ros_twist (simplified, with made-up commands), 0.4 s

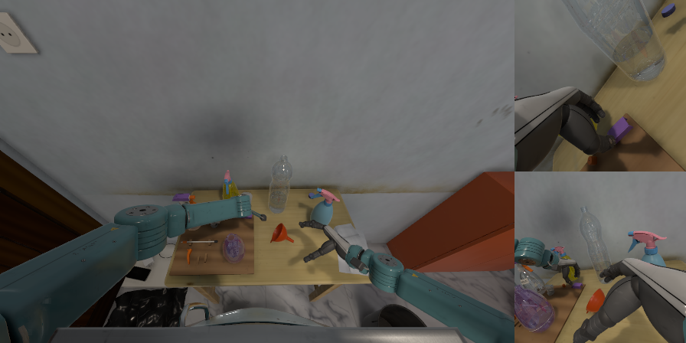R 342 -163 157, 6 84 -53, 100 -7 0, 96, tips 15 -12 123, 24 106 124, 6 106 126. L 523 55 59, 1 13 -99, -100 10 0, 37, tips 15 -21 124, 21 -73 125, 4 -72 126. Base. Head 0 46. Camera 104 0 743, 70 0 -72, 0 -100 0

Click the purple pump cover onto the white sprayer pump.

right_twist: {linear: {x: 0.000, y: 0.000, z: 0.000}, angular: {x: 0.00, y: 0.00, z: 0.00}}
right_gripper: {position: 0.096}
right_thumb: {thumb_x: 0.000, thumb_y: 0.000, thumb_z: 0.000}
right_index: {index_x: 0.000, index_y: 0.000, index_z: 0.000}
right_middle: {middle_x: 0.000, middle_y: 0.000, middle_z: 0.000}
left_twist: {linear: {x: -0.001, y: 0.001, z: -0.011}, angular: {x: 0.00, y: 0.00, z: 0.00}}
left_gripper: {position: 0.037}
left_thumb: {thumb_x: 0.000, thumb_y: 0.000, thumb_z: 0.000}
left_index: {index_x: 0.000, index_y: 0.000, index_z: 0.000}
left_middle: {middle_x: 0.000, middle_y: 0.000, middle_z: 0.000}
cmd_vel: {linear: {x: 0.000, y: 0.000}, angular: {z: 0.000}}
head: {pan: 0.00, tilt: 0.00}
